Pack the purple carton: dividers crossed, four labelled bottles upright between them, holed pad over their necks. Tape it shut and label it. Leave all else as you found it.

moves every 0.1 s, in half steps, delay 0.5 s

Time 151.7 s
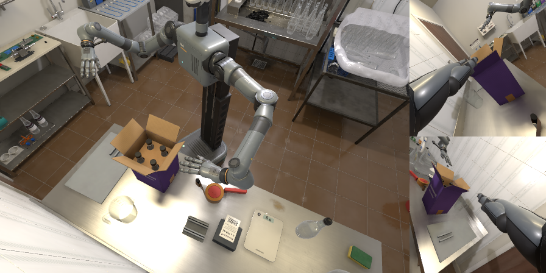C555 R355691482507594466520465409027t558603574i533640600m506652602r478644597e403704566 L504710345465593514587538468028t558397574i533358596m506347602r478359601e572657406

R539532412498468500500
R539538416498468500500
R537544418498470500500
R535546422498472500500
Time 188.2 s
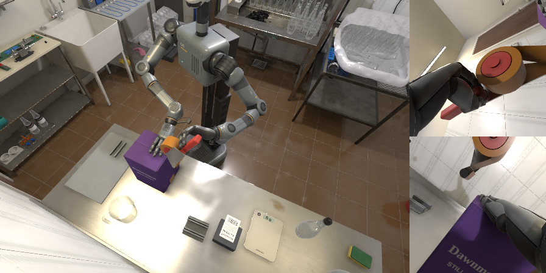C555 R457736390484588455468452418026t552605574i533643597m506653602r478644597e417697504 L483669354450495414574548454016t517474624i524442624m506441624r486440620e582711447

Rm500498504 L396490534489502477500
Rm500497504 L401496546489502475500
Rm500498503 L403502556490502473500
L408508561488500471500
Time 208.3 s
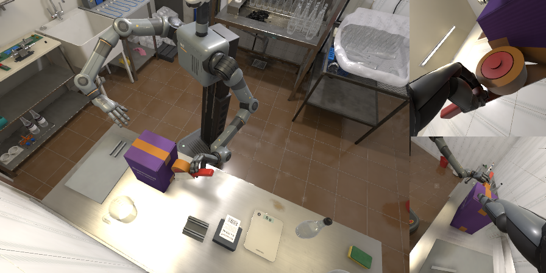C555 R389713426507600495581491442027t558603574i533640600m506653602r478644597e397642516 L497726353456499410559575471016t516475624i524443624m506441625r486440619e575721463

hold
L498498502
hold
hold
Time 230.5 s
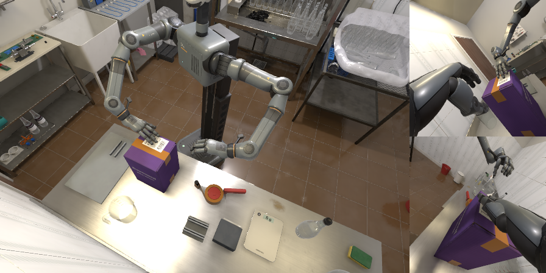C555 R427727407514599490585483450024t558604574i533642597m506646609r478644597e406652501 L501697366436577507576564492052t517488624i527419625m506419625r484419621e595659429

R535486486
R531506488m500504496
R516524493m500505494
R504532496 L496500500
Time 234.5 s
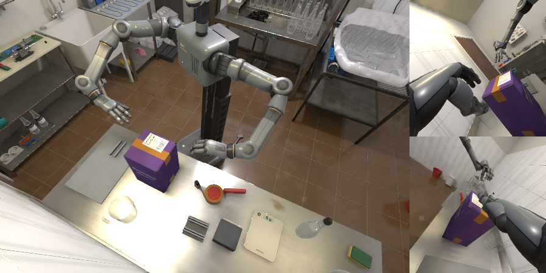C555 R394712424521597485579474444026t558603574i533642597m506650606r478644597e394647519 L501697365436577507576564492052t517488624i527419625m506419625r484419621e595659429

hold
hold
hold
hold
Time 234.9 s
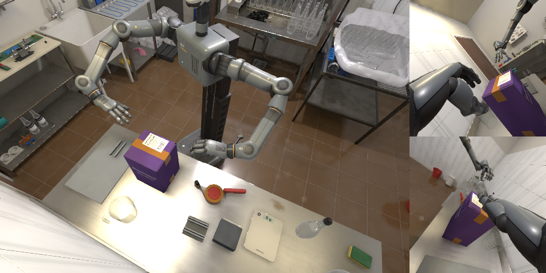C555 R394712424521597485579474444026t558603574i533642597m506650606r478644597e394647519 L501697365436577507576564492052t517488624i527419625m506419625r484419621e595659429

done
